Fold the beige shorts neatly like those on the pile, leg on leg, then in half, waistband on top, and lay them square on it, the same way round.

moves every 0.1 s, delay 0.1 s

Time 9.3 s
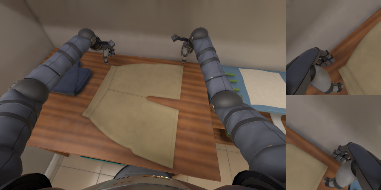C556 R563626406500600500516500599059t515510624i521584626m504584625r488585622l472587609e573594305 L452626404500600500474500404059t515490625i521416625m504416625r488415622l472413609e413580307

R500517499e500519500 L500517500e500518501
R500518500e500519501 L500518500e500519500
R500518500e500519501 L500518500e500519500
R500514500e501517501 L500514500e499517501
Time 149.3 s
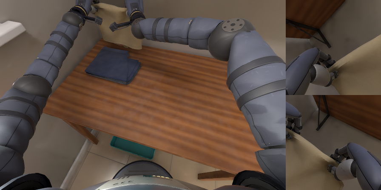C556 R485570425484557581489418556002t519542622i524561626m504558625r488554622l472555609e553545319 L442570438513556582491583444002t515458622i521441626m505441626r487446623l472446609e416579309

R498503509 L498503509
R498503508 L498503508501499499500
R498503507501499500500 L498503507
R499503506 L498502506501500500500
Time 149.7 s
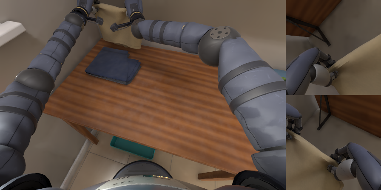C556 R484572430483555582489417554002t519542622i524561626m504558625r488554622l472555609e548549319 L441572443512555582492583445002t515458622i521441626m505441626r487446623l472446609e420575312

L499500504
Re499505499 L500499501
hold
hold
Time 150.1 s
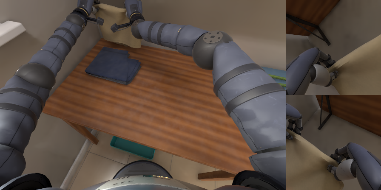C556 R484573431483555582489416554002t519542622i524561626m504558625r488554622l472555609e546552319 L441573445512555583492584446002t515458622i521441626m505441626r487446623l472446609e421571314

hold
hold
hold
hold
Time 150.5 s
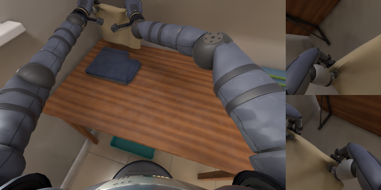C556 R484573431483555582489416554002t519542622i524561626m504558625r488554622l472555609e546552319 L441573445512555583492584446002t515458622i521441626m505441626r487446623l472446609e421571314

hold
hold
hold
hold
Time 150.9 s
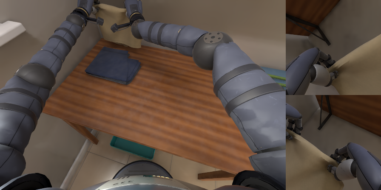C556 R484573431483555582489416554002t519542622i524561626m504558625r488554622l472555609e546552319 L441573445512555583492584446002t515458622i521441626m505441626r487446623l472446609e421571314

hold
hold
hold
hold
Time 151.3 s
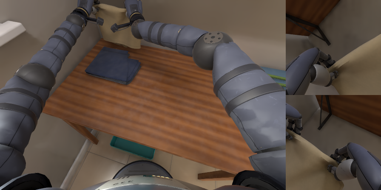C556 R484573431483555582489416554002t519542622i524561626m504558625r488554622l472555609e546552319 L441573445512555583492584446002t515458622i521441626m505441626r487446623l472446609e421571314

hold
hold
hold
hold
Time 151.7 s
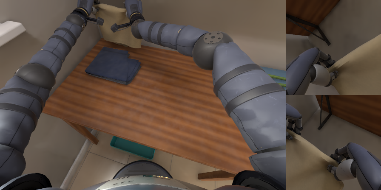C556 R484573431483555582489416554002t519542622i524561626m504558625r488554622l472555609e546552319 L441573445512555583492584446002t515458622i521441626m505441626r487446623l472446609e421571313

hold
hold
R501503502 L501503502
R501507504e495512499 L501507504
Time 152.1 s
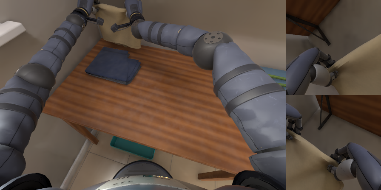C556 R484573431483555582489416554002t519542622i524561626m504558625r488554622l472555609e546552319 L441573445512555583492584446002t515458622i521441626m505441626r487446623l472446609e421571314

R501509504e495515499 L501508503
R501509502501501500500e495513499 L500508501501499500500
R500508499e497509499 L499509499
R499508496e501508500 L499510497
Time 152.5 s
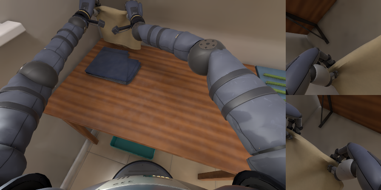C556 R484577433483555582489416553002t519542622i524561626m504558625r488554622l472555609e543557318 L441577446512554583492584446002t515458622i521441626m505441626r487446623l472446609e424571314

R499509495e503507500 L499509495
R499509494e505508500 L499509494
R499509494e506509499 L498509494
R498510493e504509500 L497510494500501500500
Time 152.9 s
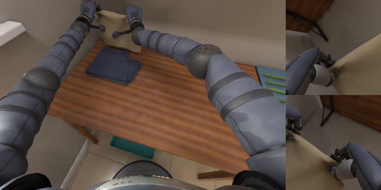C556 R483582431484554582489416553002t519542622i524561626m504558625r488554622l472554609e545561318 L441582444512554583492584446002t515458622i521441626m505441626r487446623l472446609e423577312

R498510493499500500500e505508499 L497509493499501500500
R498510492499501500500e505509499 L497509492499501500500
R498509491499501500500e504510500 L498510491
R497510491499501500500e504512498 L498510491499501500500
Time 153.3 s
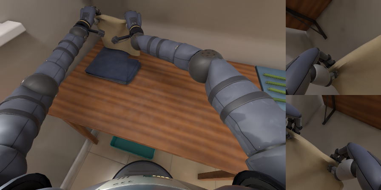C556 R483586429484555582489416554002t519542622i524561626m504558625r488554622l472555609e546564318 L440586442513555582491583445002t515458622i521441626m505441626r487446623l472446609e420580310

R497510490499501500500 L498510490
R497511489498501500500 L497511489498501500500
R497510489498501500500 L496511489498501500500
R496511488498502500500 L496511488498501500500
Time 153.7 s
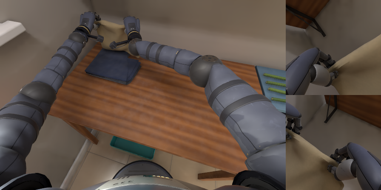C556 R481591424486557581490418556002t519542622i524561626m504558625r488554622l472555609e548568317 L438591437513557581490582444002t515458622i521441626m505441626r487446623l472446609e416585307

R496512487498502499500 L496511487498501500500
R496511487498501499500 L496511487498501500500
R496511487498501500500 L496511487498501501500
R496511488498502500500 L497510488498501501500
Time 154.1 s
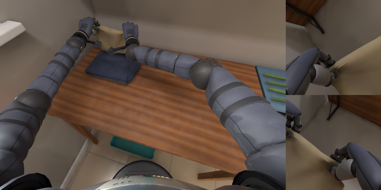C556 R480596419488559580491420559002t519542622i524561626m504558625r488554622l472555609e550571317 L437596432515560579489580441002t515459622i521441626m505441626r487446623l472446609e411590302

R496511488498502499500 L497511488498501500500
R496511487498501500500 L497511488498502500500
R497511488498501500500 L496511488
R497511488498501500500e500503499 L496511488499501500500
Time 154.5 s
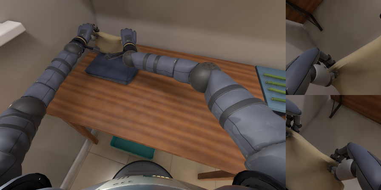C556 R478602413490562578493422562002t519542622i524561626m504558625r488554622l472555609e550575316 L435602426516562577487578439002t515459622i521441626m505441626r487446623l472446609e406593297

R496511488498501500500e499502499 L497512487498501500500
R496511488498501499500 L496510487498501500500
R496511487498501499500 L496511488498501501500
R496510488 L496510489498501501500
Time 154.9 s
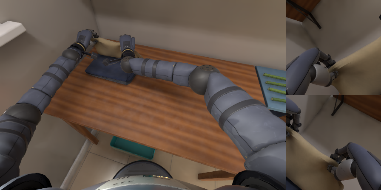C556 R476607408492564576493423564002t519542622i524561626m504558625r488554622l472555609e550576315 L434607421517564575486577437002t515459622i521441626m505441626r487446623l472446609e403595293

R498506493499501500500 L499506493499501500500
hold
hold
L500499500
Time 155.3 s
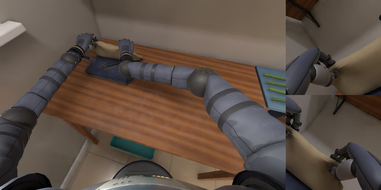C556 R475610405493565575494424565002t519542622i524561626m504558625r488554622l472554609e549578315 L433610418517566574485575436002t515459622i521441626m505441626r487446623l472446609e400596291

hold
hold
hold
L500499499
hold
hold
L500499500
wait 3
R499505494 L498504494
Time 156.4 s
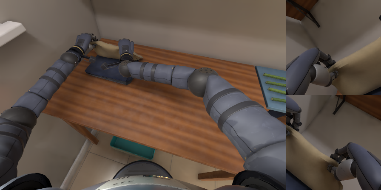C556 R475610405493565575494424565002t519542622i524561626m504558625r488554622l472554609e549578315 L432610418517566574485575436002t515459622i521441626m505441626r487446623l472446609e400596291

R497510488499501500500 L497509488499501500500
R496511486498501500500 L496511486498502500500
R496510486498501500500 L496510487
R497510487 L497510488499501501500
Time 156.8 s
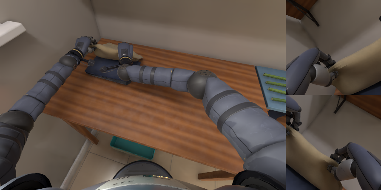C556 R474613401493567574494425566002t519542622i524561626m504558625r488554622l472554609e549580314 L431613414518567572484574435002t515459622i521441626m505441626r487446623l472446609e397597287

R497510487498501500500 L496509488498501501500
R496510487r500499500e499513495 L496509488498501500500
R496509488499501500500 L496509488498501500500
R497509488499501500500 L497509488
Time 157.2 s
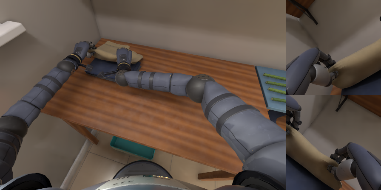C556 R472618396494568573495427568002t519542622i524561626m504558625r488554622l472555609e549584312 L430617409519569570483573434002t515459622i521441626m505441626r487446623l472446609e394598283

R496508489498501500500 L497508489499501500500
R497509488 L497508488499502500500
R497508488499501500500 L496508489499502500500
R497508489499501499500 L497508489499501501500
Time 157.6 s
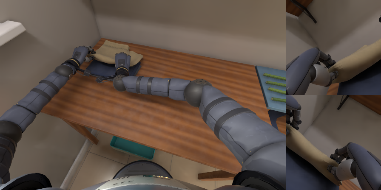C556 R471622391495570571496428570002t519542622i524561626m504558625r488554622l472555609e548587310 L428621404520570569481572433002t515459622i521441626m505441626r487446623l472446609e391598279

R496507490499501500500e497509494 L497508489499501501500
R497507490499501500500e497512493 L497507490499501500500
R498506491499501500500e498511494 L497506491498501500500
R498505492499501500500 L498506492
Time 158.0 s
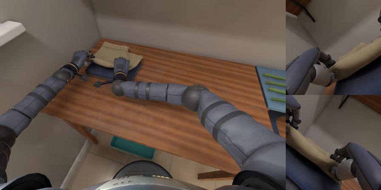C556 R469626386497571570497430571002t519542622i524561626m504558625r488554622l472554609e546593308 L426626399520571567479570432002t515459622i521441626m505441625r487446623l472446609e387598275

R498505493499501500500 L499504493499501500500
R498505494499501500500m501489495 L498504494
R498504494499501500500 L498503495499500500500
R498503495499501500500 L499503495
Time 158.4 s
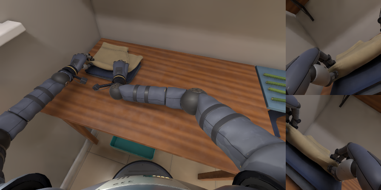C556 R468628383498572569498431572002t519542622i524561626m504558625r488554622l472555609e545594306 L426628396521572566478569431002t515459622i521441626m505441625r487446623l472446609e386598273

R499502496499501500500t501531483 L499502496499500501500
L500501498
L500500499
hold
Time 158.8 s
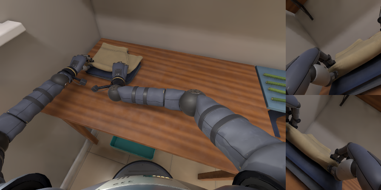C556 R468629382499573569499431573002t519542623i525561626m504558625r488554622l472555609e545595306 L425629395520573565478568430002t515459622i521441626m505441625r487446623l472446609e386598272

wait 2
R500500498 L500500498
R499501496 L499500496
R499501495 L499501495
R498500495 L499501495
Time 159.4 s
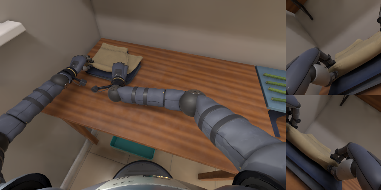C556 R468629381499573569499431573002t519542623i525561626m504558625r488554622l472555609e545595306 L425629394520573565478568430003t515459622i521441626m505441625r487446623l472446609e385598271

R499501496 L499501495
R499501496 L499500496
L499500498
hold
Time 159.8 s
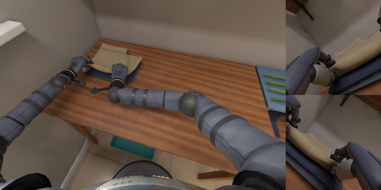C556 R467630379499573569499431573002t519542623i525561626m504558625r488554622l472555609e545596305 L425629392520573565478568430003t515459622i521441626m505441625r487446623l472446609e385599270

hold
hold
R500498501t501528486i495479492m501490496 L500499501t504472486i499520492m500511495
R500496502t498514494i496488496m500496498r500503500l500504500 L500498502t502486494i499512495m499506497r500498499l500496500
R499496502t497497500i497497498m500501499r500507500l500507500 L501497502t500503500i499502498m499500499r500493499l500494500
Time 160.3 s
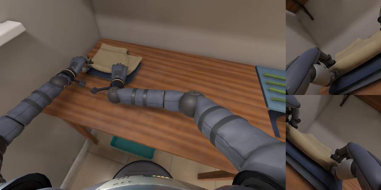C556 R467629380499573569499431573003t518542623i521561626m504558625r488554622l472555609e545595306 L424629393520573565478568430003t516459623i523441626m505441626r487445623l472445609e385598270

R499497501t497491501i500499499m500503500 L501496501t499509502i498498500m499497500r500492499l501493500
R500497501t497486501i500504499m500507500r500508499l500508500 Lt499513502i499494500m500494500r500491499l500493500
R500497500t498489501i500504500m500505500r500504499 L500497500r500495500l500493500
R500498499t499488500i500507500m500507500r500507500l500508500 L500497500t500511500i500493500m500494500r500494500l500492500
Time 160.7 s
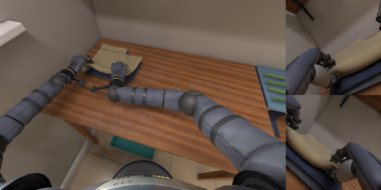C556 R467628380499573569499431573017t515531624i521562625m504563625r488562622l472563609e544595306 L425628393520573565478568430017t515470624i521437626m504437625r487437621l472438609e385598271

R499498499t500496500i500504500m500504500 L500497499t500503500i500497500m500497500r500497500l500495500
R499497499t500496500i500505500m500505500r500507500l500507500 L500497499t500504500i500495500m500495500r500494500l500493500
R499497498i500505500m500504500r500505500l500505500 L499497498t500501500i500497500r500496500
R499498497t500496500i500506500m500505500r500506500l500506500 L499497497t500504500i500494500m500494500r500494500l500493500
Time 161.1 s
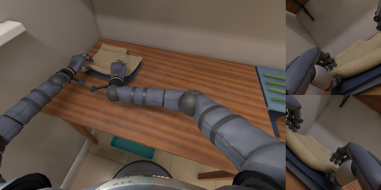C556 R466627380499573569499431573031t514523624i521570625m504570625r488570622l472572609e544595306 L424627393520573565478568430031t515477625i521431625m504431625r487430622l472428609e384597270

R498498496m500504500 L500498496t500502500i500497500m500497500r500497500l500497500
R498498495t501495500i500505500m500505500r500505500l500505500 L499498495t500505500i500494500m500494500r500494500l500494500
R497497494m500504500 L498498493t500503500i500497500m500497500r500497500l500497500
R497497492t500495500i500505500m500506500r500505500l500505500 L498497492t500506500i500494500m500494500r500494500l500494500
